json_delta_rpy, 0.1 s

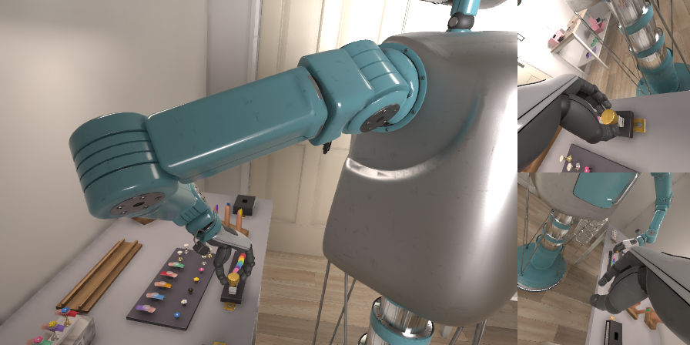R 423 -186 265, 0 0 -100, -51 86 0, 10, tips 15 29 124, 15 65 125, 6 43 74. L 271 263 58, 0 0 -100, 11 99 0, 30, tips 15 -24 124, 24 -69 125, 7 -69 126. Base. Camera -216 610 532, 73 -59 -35, -61 -79 7

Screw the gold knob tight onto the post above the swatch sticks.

{"left": {"position": {"x": 0.4, "y": -0.6, "z": -0.2}, "rotation": {"roll": 0.0, "pitch": 0.0, "yaw": 6.8}, "grip": 0.32}}
